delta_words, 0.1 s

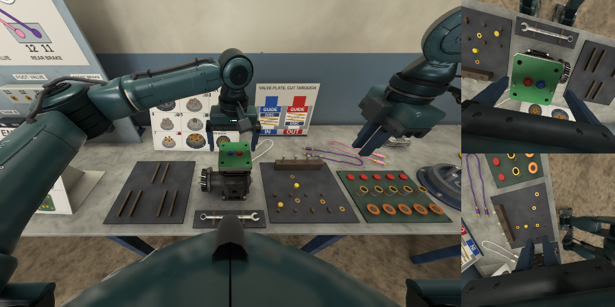R 304 244 257, 0 100 0, 1 0 -100, 17. L 6 310 330, -1 100 0, -100 -1 0, 110. Base. Head 0 46. Camera 1323, 0 72 70, 100 0 0

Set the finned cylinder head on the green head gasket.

R right 0 tipaway 0 L left 45 up 16 near 17 tipaway 0 B500500500 E499499
